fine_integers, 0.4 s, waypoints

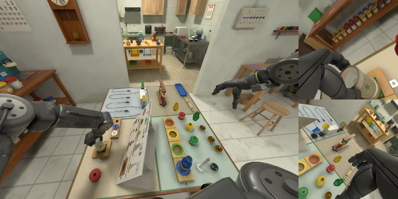R 331 -454 404, 0 0 -100, 100 0 0, 81, tips 13 -10 103, 18 89 104, 3 90 105, -11 90 102, -24 88 86. L 511 159 122, 3 0 -100, -6 -100 0, 40, tips 13 -12 104, 20 -65 105, 5 -65 105, -8 -34 51, -17 -34 46. Base. Camera 132 -33 685, 72 -26 -65, -35 -94 0
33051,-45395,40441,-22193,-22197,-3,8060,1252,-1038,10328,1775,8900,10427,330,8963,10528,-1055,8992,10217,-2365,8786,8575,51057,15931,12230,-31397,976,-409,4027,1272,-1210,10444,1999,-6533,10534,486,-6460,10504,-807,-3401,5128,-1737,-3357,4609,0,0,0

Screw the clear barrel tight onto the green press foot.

33121,-45301,40468,-22214,-22212,10,8060,1252,-1034,10329,1776,8898,10428,330,8961,10529,-1056,8989,10218,-2365,8784,8576,51035,15685,12157,-27352,15877,-247,2571,1522,-4249,9615,1836,-4899,10224,522,-4963,10018,-807,-3401,4928,-1737,-3357,4409,38,-4,2
